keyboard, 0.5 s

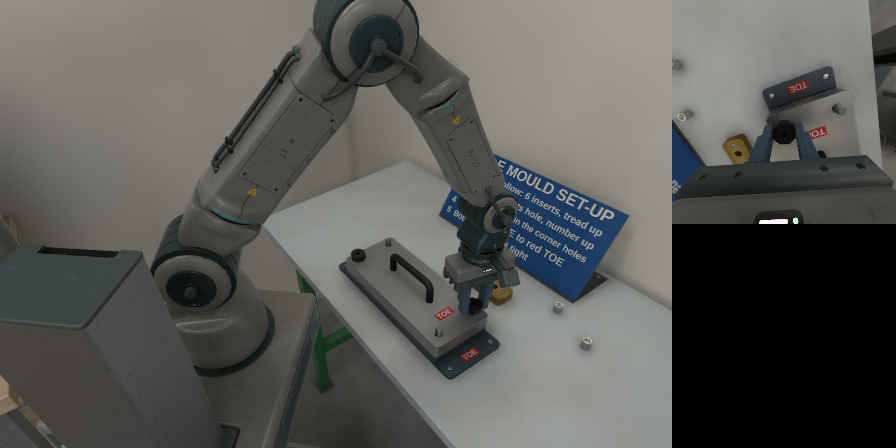R 204 629 571, 0 100 0, -95 0 -30, 30. Base. Camera 711, -5 59 80, 100 9 0

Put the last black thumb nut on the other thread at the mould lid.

> f5 x5
